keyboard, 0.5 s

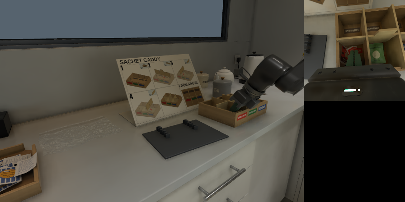R 310 267 664, -31 83 47, 84 0 55, 1. Base. Camera 1203, -1 29 96, 100 5 0

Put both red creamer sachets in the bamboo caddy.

> s1 z17
